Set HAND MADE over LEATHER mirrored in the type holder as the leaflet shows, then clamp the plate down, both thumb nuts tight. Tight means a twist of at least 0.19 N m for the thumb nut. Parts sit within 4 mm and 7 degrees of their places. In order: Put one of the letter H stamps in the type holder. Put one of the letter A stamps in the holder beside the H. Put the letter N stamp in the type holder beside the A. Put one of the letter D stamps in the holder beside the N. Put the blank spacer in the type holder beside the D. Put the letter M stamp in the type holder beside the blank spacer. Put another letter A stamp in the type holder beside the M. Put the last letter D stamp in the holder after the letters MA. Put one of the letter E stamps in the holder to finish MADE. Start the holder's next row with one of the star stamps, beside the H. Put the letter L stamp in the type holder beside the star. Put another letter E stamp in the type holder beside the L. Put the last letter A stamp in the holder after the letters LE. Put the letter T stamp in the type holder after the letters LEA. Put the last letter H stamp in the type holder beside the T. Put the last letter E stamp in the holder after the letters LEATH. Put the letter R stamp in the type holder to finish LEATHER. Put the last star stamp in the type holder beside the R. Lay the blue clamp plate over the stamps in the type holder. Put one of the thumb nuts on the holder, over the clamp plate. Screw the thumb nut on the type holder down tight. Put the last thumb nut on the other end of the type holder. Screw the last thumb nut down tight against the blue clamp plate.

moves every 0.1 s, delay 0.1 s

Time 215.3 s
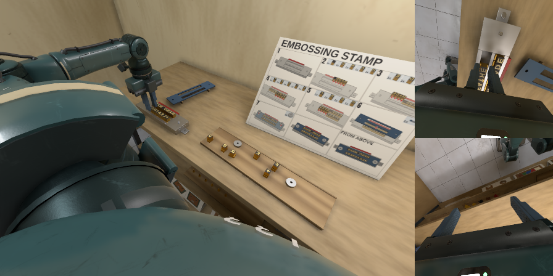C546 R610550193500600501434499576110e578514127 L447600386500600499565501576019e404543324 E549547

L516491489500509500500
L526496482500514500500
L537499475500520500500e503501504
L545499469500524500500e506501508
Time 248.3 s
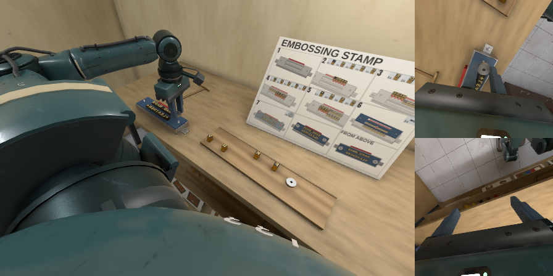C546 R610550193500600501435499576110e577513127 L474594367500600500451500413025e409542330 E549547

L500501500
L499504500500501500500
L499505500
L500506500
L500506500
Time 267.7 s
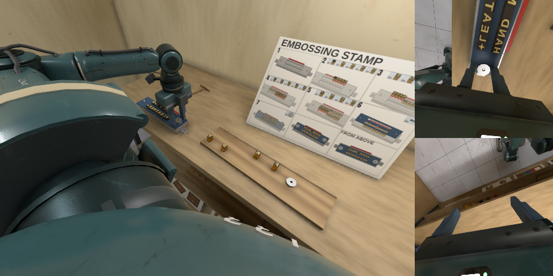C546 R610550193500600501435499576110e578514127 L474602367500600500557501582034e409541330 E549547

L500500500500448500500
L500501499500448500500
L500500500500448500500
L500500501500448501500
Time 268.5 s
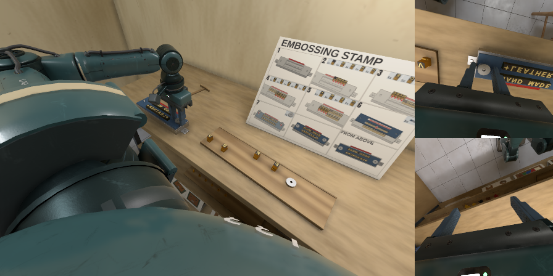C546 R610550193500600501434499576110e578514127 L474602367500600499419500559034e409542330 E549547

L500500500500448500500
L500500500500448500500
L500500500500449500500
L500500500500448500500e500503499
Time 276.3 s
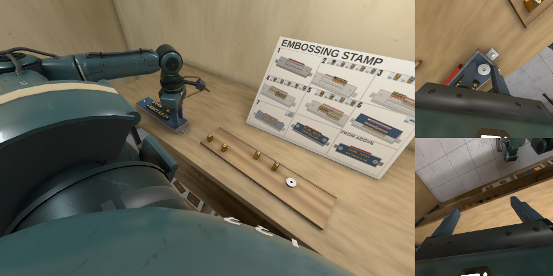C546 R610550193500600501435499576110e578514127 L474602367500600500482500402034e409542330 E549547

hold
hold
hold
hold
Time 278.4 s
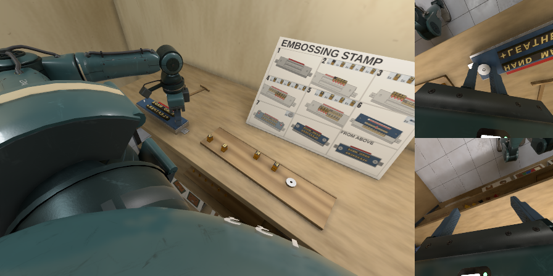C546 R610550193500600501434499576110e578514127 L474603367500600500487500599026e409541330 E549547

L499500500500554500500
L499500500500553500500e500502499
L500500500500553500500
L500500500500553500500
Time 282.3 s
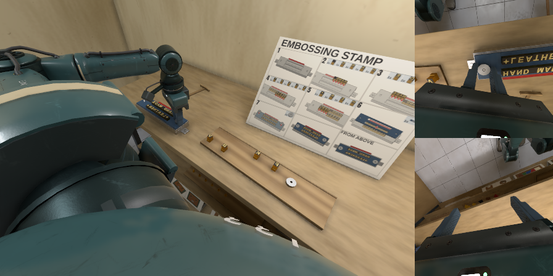C546 R610550193500600501434499576110e578514127 L474603367500600500451500587026e409542330 E549547

L500500500500526500500
L500500500500531500500
L500500500500531500500
L500500500500532500500
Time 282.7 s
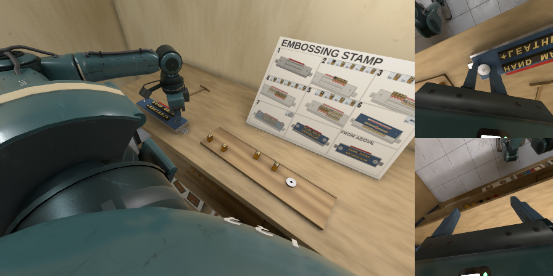C546 R610550193500600501434499576110e578514127 L474603367500600500479500598026e409541330 E549547

L500500500500532500500
L500500500500531500500e501502500
L500500500500531500500
L500500500500532500500
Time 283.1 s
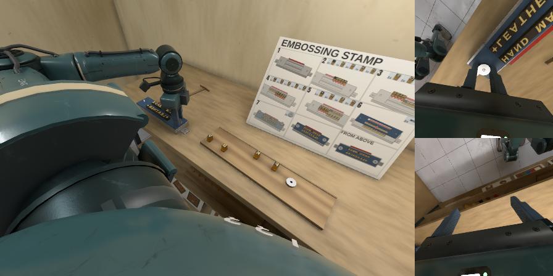C546 R610550193500600501434499576110e578514127 L474603367500600500526500596026e409541330 E549547

L500500500500532500500
L500500500500532500500
L500500500500530500500
L500500500500523500500
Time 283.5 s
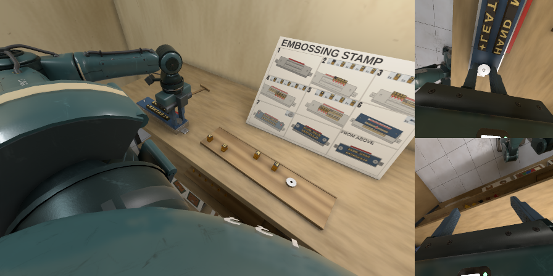C546 R610550193500600501435499576110e578514127 L474603367500600500567500574026e409541330 E549547

L500500500500498500500
hold
hold
hold
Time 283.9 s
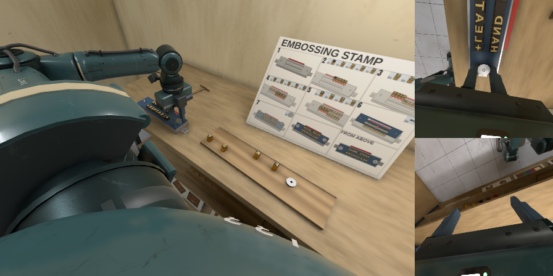C546 R610550193500600501435499576110e578514127 L474603367500600500574500567026e409540330 E549547

hold
L500500500500499500510
L500500500500499500509
hold
hold
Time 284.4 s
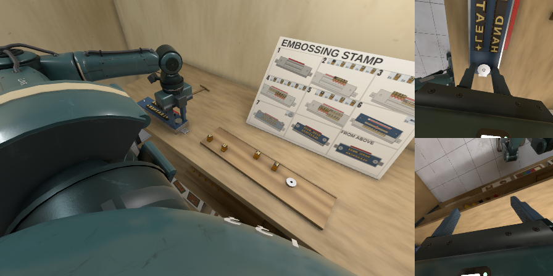C546 R610550193500600501434499576110e578514127 L474603367500600500574500567035e409540330 E549547

hold
L500494500
L500486500
L503484498
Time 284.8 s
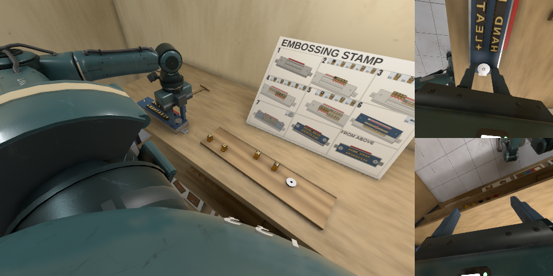C546 R610550193500600501434499576110e578514127 L474601367500600500574500568034e409540330 E549547

L507487495
L515492489
L524495484
L533498477
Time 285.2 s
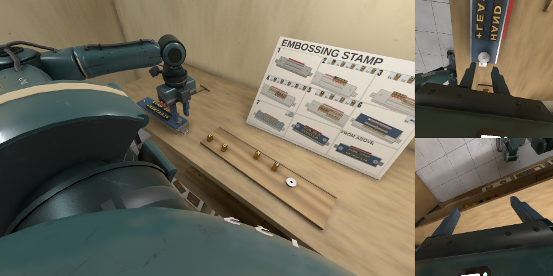C546 R610550193500600501434499576110e578514127 L479596364500600500574500568034e410540331 E549547

L541500471
L548501467
L552500464
Re500500500 L554500462e550491530
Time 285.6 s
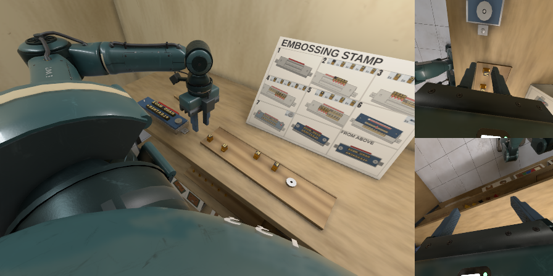C546 R610550193500600501434499576110e578514127 L497596351500600500574500568034e420538340 E549547

L555500462e557490528
L555499463e562490523
L555500462e568491517
L555500463
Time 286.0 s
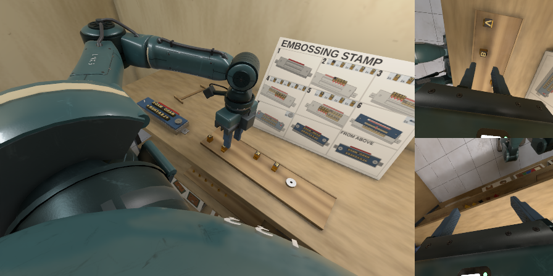C546 R610550193500600500434499576110e578514127 L521596334499600500574500568034e445535352 E549547

L555499462
L551500464
L547502467
L540505473
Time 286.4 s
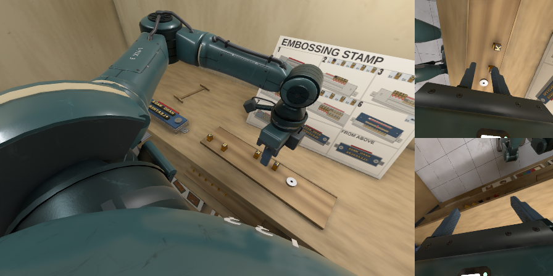C546 R610549193500600501435499576110e578514127 L544595318499600500574501568034e475532355 E549547

L531507479e536501491
L521508486
L513507492
L507505496
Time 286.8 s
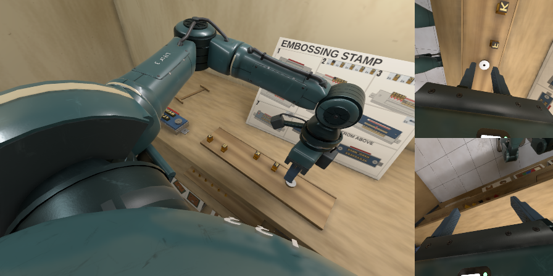C546 R610550193500600501434499576110e578514127 L556599310499600500574501568034e493533351 E549547

hold
hold
hold
hold
L500504501
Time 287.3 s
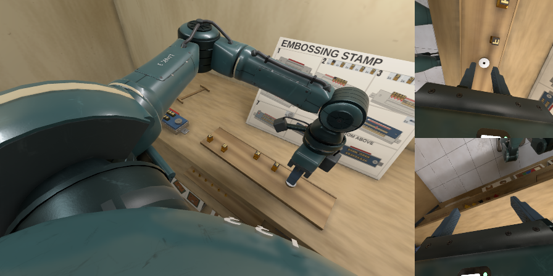C546 R610550193500600501434499576110e578514127 L557600309500600500574500568034e495534350 E549547

L500509501
L500512500
L500513500
L500512500
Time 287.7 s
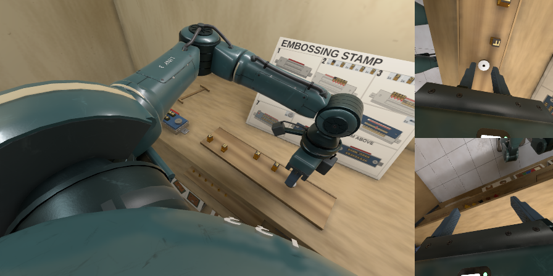C546 R610550193500600501434499576110e578514127 L557604309500600500574500568034e495536350 E549547

L500510500
L500507500
L500505500
hold
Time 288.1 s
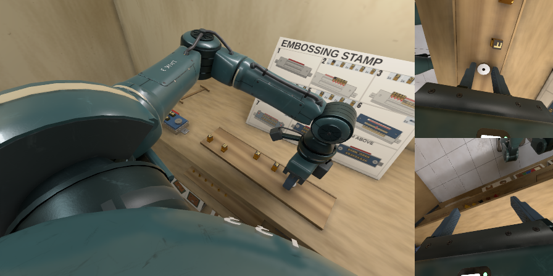C546 R610550193500600501434499576110e578514127 L557608309500600500574500568034e495538350 E549547

hold
L500500499500500500466
hold
hold
hold
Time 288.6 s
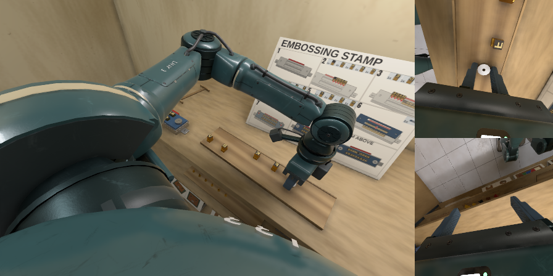C546 R610550193500600501434499576110e578514127 L557608309500600500574500568027e495539350 E549547

hold
hold
L500494500
L500486500
L500477500
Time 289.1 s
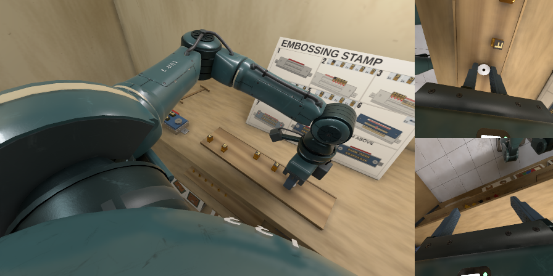C546 R610550193500600501434499576110e578514127 L557607309500600500574500568026e495538350 E549547

L500472501500499500500e498485500
L497473503500497500500e494483501
L493478506500494500500
L486486510500489500500
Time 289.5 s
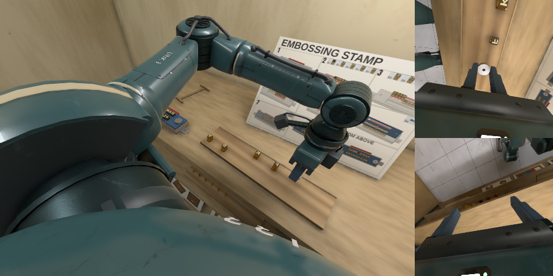C546 R610550193500600501435499576110e578514127 L557596309500600500572500569026e494532350 E549547

L479494515500483500500
L471499522500476500500
L464500528500470500500
L458500531500466501500
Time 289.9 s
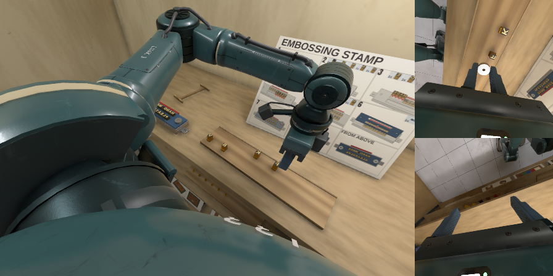C546 R610550193500600501435499576110e578514127 L548592316501600500553500585026e482530353 E549547

L454500533500463501500e442502503
L453500535500462500500e438502498
L453500535500462500500e439505493
L453501535500462501500e443506488
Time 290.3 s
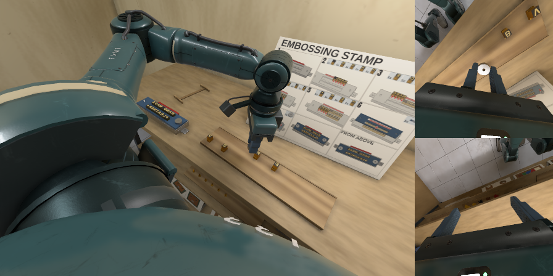C546 R610550193499600501434499576110e578514127 L529592330501600500501500600026e457532355 E549547

L454501534500462501500
L454500534500462501500
L453499535500462501500
L453500535500462501500
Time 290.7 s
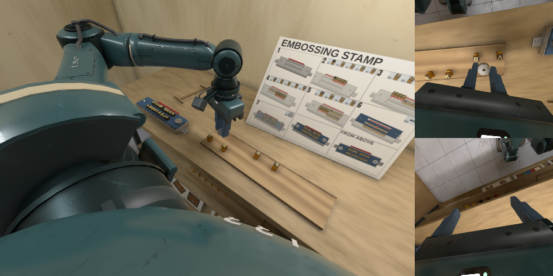C546 R610550193500600501434499576110e578514127 L508592346500600500446500584026e433535348 E549547

L453500535501461501500
L454500535501462500500
L454500534500462500500
L453500534500462501500e479507479
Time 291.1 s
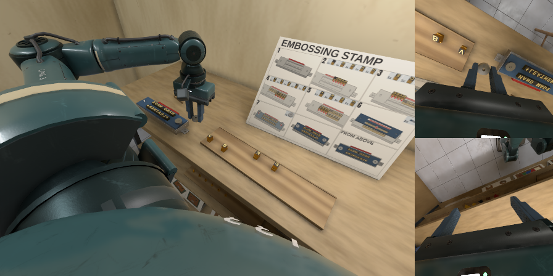C546 R610550193500600501435499576110e578514127 L488592361500600500408500540026e416539337 E549547

L453500535501462501500e483507483
L454500535501462501500e487506486
L453500535500462501500e491503490
L454500535500462500500e494502493
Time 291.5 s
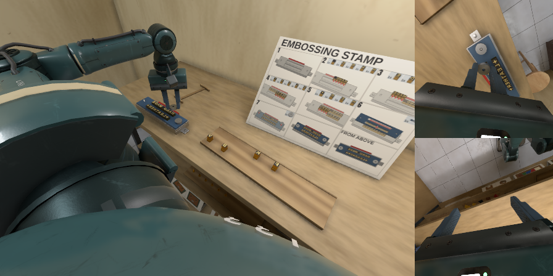C546 R610550193500600501435499576110e578514127 L467592376499600500402499483026e409541329 E549547

L454500535501462500500e497502496
L457500532501465501500
L461501529501468501500
L469502524501474501500
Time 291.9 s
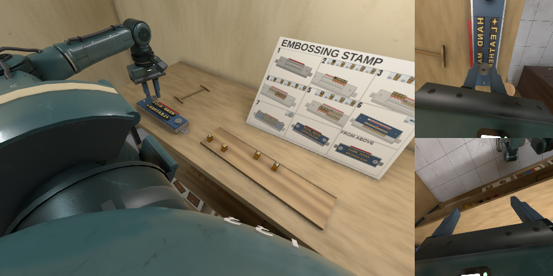C546 R610550193500600501434499576110e578514127 L447592391500600499426499432026e407542328 E549547

L477503519501480501500
L485503513501487501500
L490502508501492500500
L496501504
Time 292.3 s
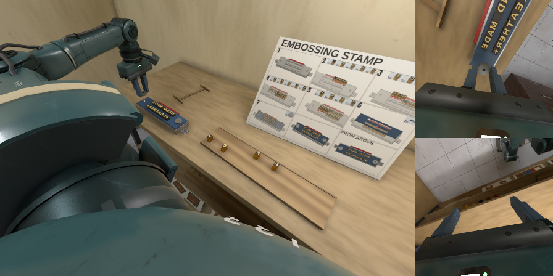C546 R610550193500600501434499576110e578514127 L436594399499600499452499413026e409541329 E549547

hold
hold
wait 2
L500500500
L500502500
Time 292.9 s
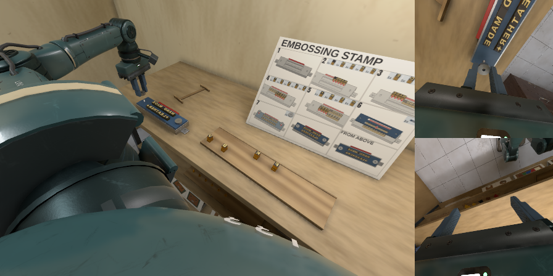C546 R610550193500600501434499576110e578514127 L435594400499600500454500411026e409541330 E549547

L500504499499500500500
L500506499
L500506500
L500506500
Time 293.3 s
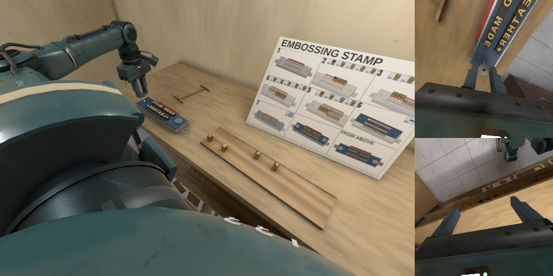C546 R610550193500600501434499576110e578514127 L435596400499600499454499411026e409541330 E549547

L500505500
L500505500
L500506500
L500506500
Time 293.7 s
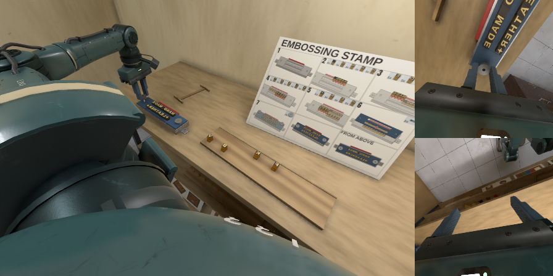C546 R610550193500600501434499576110e578514127 L435598400499600499454499411026e409541330 E549547

L500505500
L500505500
L500504500
L500503500
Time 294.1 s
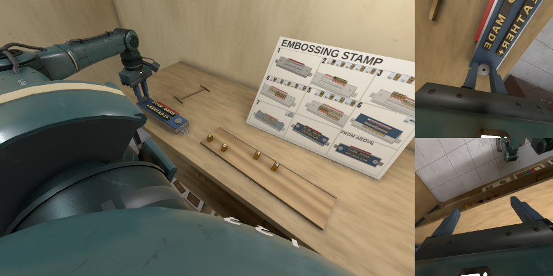C546 R610550193500600501434499576110e578514127 L435601400499600499454499411026e409541330 E549547

L500502500
L500502500
hold
L500500500
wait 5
L500500500500522500500
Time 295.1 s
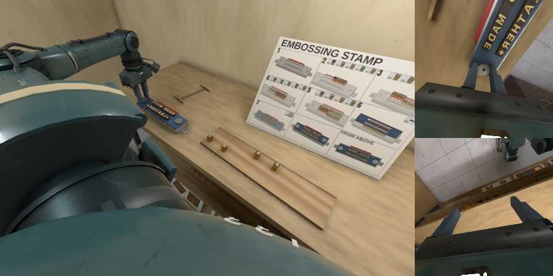C546 R610550193500600501434499576110e578514127 L435601400499600499454499411026e409541330 E549547

L500500500500544500500
L500500500500552499500
L500500500499553499500
L500500500500554500500
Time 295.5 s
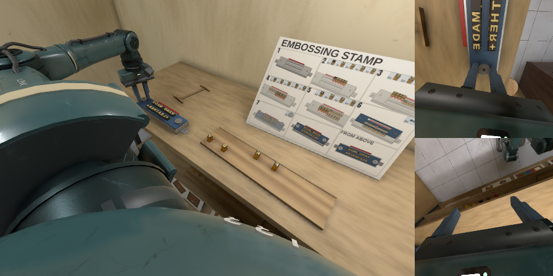C546 R610550193500600501434499576110e578514127 L435601400500600500416500446026e409540330 E549547

L501500501500554500500e501501500
L501500501500553500500
L501500501499553500500
L501500500499554499500
